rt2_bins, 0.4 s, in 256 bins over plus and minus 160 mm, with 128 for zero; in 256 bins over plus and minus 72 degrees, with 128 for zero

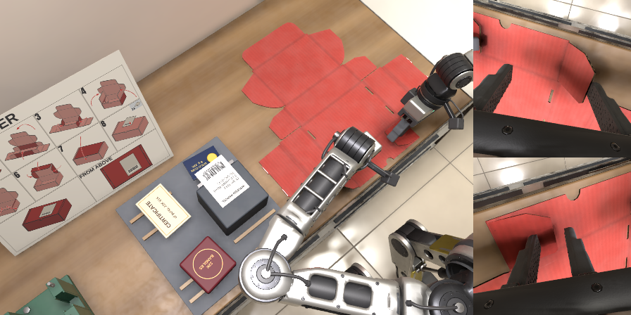R 366 -75 29, -2 43 -90, -5 90 43, 30. L 356 89 72, 2 -31 -95, -5 95 -31, 91. Camera 201 541 1059, 31 -23 -92, -59 -81 1

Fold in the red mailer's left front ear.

0 128 128 128 128 128 128 184 129 100 128 118 127 128 133
